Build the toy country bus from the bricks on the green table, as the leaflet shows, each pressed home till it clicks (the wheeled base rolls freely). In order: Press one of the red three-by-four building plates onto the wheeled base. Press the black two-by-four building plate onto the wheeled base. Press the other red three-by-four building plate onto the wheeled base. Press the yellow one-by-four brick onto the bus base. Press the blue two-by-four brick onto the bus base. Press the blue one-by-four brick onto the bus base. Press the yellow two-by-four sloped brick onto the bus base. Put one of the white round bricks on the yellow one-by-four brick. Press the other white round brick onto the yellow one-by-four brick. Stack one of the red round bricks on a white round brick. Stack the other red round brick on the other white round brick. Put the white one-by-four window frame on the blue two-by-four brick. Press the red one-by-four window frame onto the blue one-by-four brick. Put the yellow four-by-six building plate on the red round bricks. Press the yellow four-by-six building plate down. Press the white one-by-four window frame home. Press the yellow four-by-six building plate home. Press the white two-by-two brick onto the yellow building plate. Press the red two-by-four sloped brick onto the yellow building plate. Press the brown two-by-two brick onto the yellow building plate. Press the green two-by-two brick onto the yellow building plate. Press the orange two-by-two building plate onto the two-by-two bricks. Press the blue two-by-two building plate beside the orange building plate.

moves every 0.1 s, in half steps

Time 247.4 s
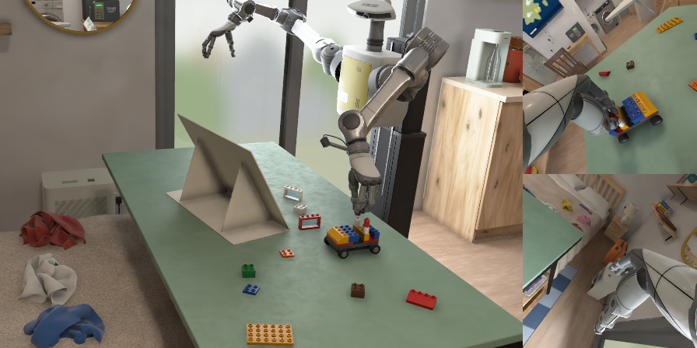C520 R464604898500600500407500465104t509490633i525612635m506613635r489613631e539573968 L576659626499600497464502593006t516463635i526441635m507440635r489453560e621560694

Lt497483494
Lt497483494
Lt497483494
Lt497483495
L499502493t497483495
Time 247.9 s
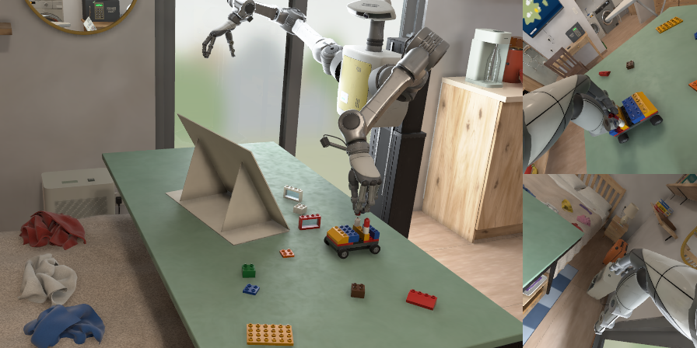C520 R464603899500600500406500465104t509490633i525612635m506613635r489613631e539572968 L576659626499600497464502593006t516463634i526441635m507440635r489453560e621560694

L500506492503500500500t497483495
L500508492t497483494
R496502499 Lt497483494
Lt497483494
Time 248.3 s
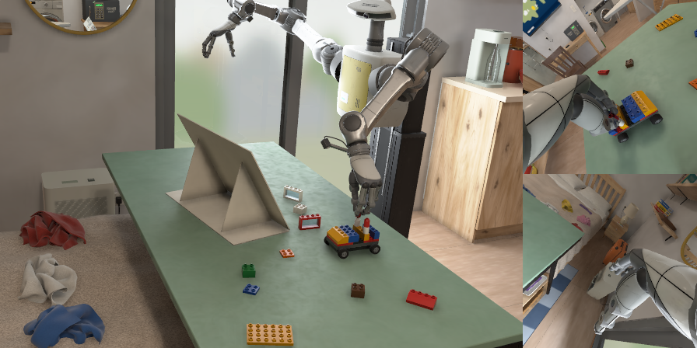C520 R464603898500600500406500465104t509490633i525612635m506613635r489613631e539572968 L576660625499600499464501593006t516463635i526441635m507440635r489453560e621561694

Lt497483494
Lt497483494
Lt497483495
Lt497483495
Lt497483494
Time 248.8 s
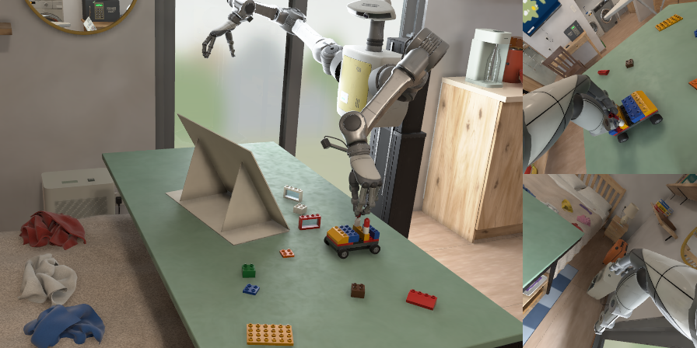C520 R464603898500600500407500465104t509490633i525612635m506613635r489613631e539572968 L576660626499600499464501593006t516463635i526441635m507440635r489453560e621560694

Lt497483494
Lt497483494
Lt497483494
Lt496483494
Lt496483495
L497502491501500499500t496483495
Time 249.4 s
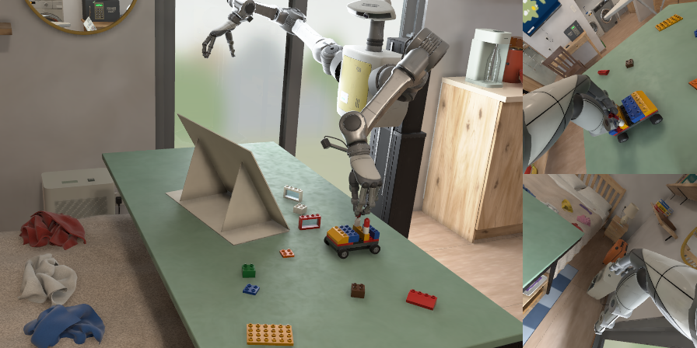C520 R464603898500600500406500465104t509490633i525612635m506613635r489613631e539572968 L576660626499600499464501593006t516463635i526441635m507441635r489453560e621560694

L497504491t496483494
L499506493t496483494
L499506493t496483494
L499506493t496483494
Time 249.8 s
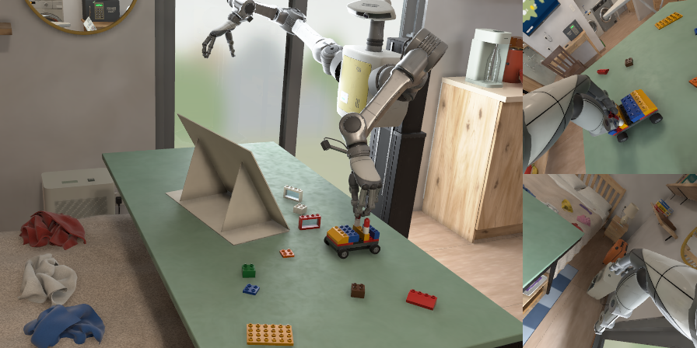C520 R464603898500600500406500465104t509490633i525612635m506613635r489613631e539572968 L576661625499600499465500594006t516463634i526441635m507440635r489453560e620561694

L499504493t496483494
L499504493t496483495
Lt496483495
Lt496483495
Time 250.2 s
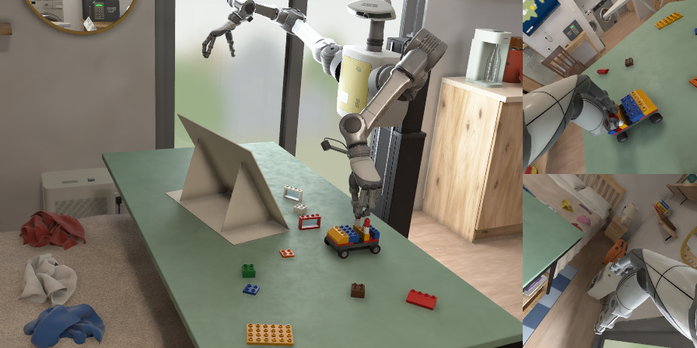C520 R464604899500600500406500465104t509490633i525612635m506613635r489613631e539572968 L576661625499600499465500594006t516463635i526441635m507440635r489453560e620561694

Lt496483494
L497504494t496483494
Lt496483494
L497506494t496483495
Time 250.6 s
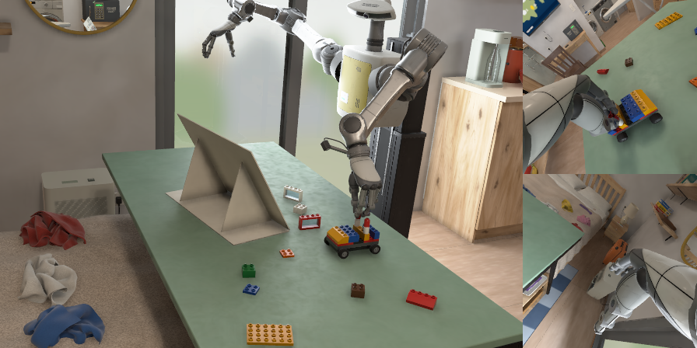C520 R464604898500600500406500465104t509490633i525612635m506613635r489613631e539572968 L576661625499600499465500594006t516463634i526441635m507440635r489453560e620561694

Lt496483495
L499508493t496483495
L499512493t496483494
L499516493t496483494
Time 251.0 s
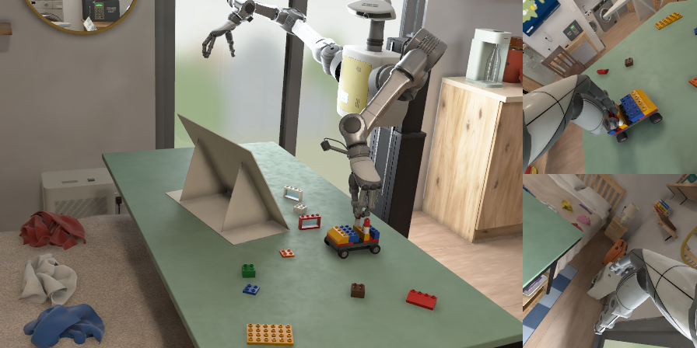C520 R464604899500600500407500465104t509490633i525612635m506613635r489613631e539572968 L576661625499600499465500594006t516463635i526441635m507440635r489453560e620561694

L499518493t496483494
L499516493t496484495
L499512493t496483494i498507497
Lt496483494
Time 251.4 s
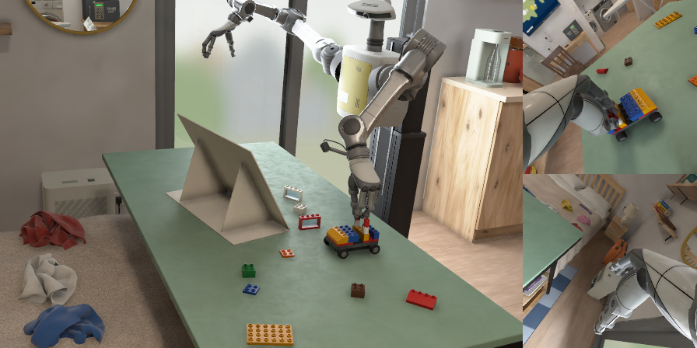C520 R464604899500600500407500465104t509490633i525612635m506613635r489613631e539572968 L576662626499600499465501594006t516463634i525441635m507441635r489453560e619562694

Lt496483494
L500510492t496483494
L500506492t496483495
L500504492t496483495
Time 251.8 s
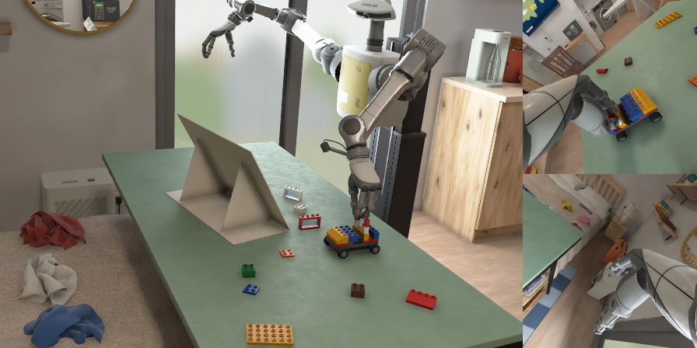C520 R464604899500600500406500465104t509490633i525612635m506613635r489613631e539573968 L576662626499600499465500594006t516464634i525441635m507441635r489453560e619562694

Lt496483495
Lt496482494
Lt496482494
Lt496482494
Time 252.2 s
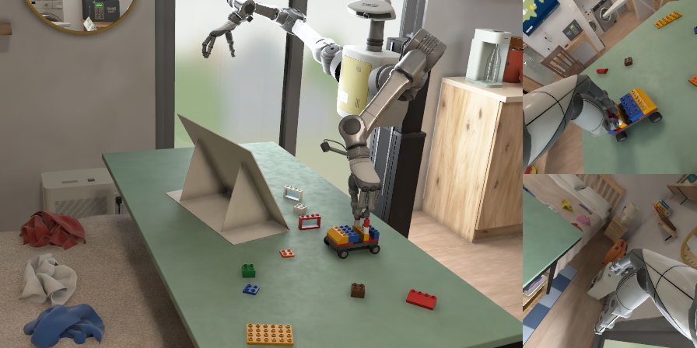C520 R464604899500600500406500465104t509490633i525612635m506613635r489613631e539572968 L576662626499600499465500594007t516464634i525441635m507441635r489453560e619562694

Lt496482494
Lt496482494
L499506493t497474490i498510496m499513493r500501500
L499508493t498469488i497513495m499515492
L499510493t498469487m499516491
L500512492t498470487
L500514492t498470487
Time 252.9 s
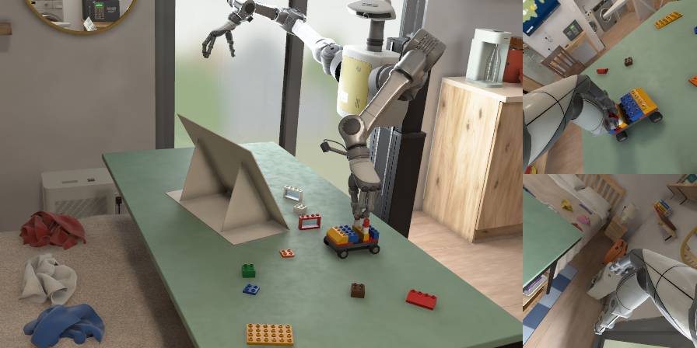C520 R464604899500600500406500465104t509490633i525612635m506613635r489613631e539572968 L576662626499600499465500594006t516463634i525441635m507440635r489454560e619562694

L499516493t498470487
Lt498470487
Lt498470488i497514494
L500516492t498470488
